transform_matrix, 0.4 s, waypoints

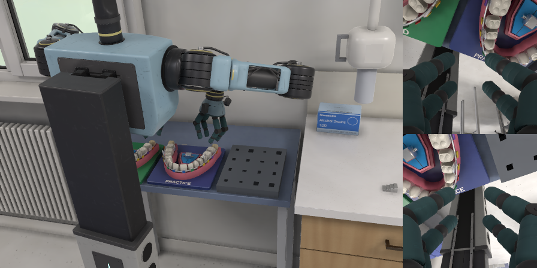R 291 -148 169, -24 11 -96, -30 -95 -4, 30, tips 18 -23 131, 19 23 131, -19 23 131, -19 -23 131. L 263 59 169, -20 -18 -96, 56 -83 4, 30, tips 19 23 131, 19 -23 131, -19 -23 131, -19 23 131. Base. Camera -851 -679 913, 78 38 -50, 40 -91 -8
right matrix: 0.925 -0.295 -0.241 0.291 -0.275 -0.955 0.113 -0.148 -0.263 -0.038 -0.964 0.169; gripper: 0.030; thumb: 0.018 -0.023 0.131; index: 0.019 0.023 0.131; middle: -0.019 0.023 0.131; ring: -0.019 -0.023 0.131
left matrix: 0.803 0.563 -0.197 0.263 0.534 -0.826 -0.182 0.059 -0.265 0.041 -0.963 0.169; gripper: 0.030; thumb: 0.019 0.023 0.131; index: 0.019 -0.023 0.131; middle: -0.019 -0.023 0.131; ring: -0.019 0.023 0.131
base: 0.000 0.000 0.000

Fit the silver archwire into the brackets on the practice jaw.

done
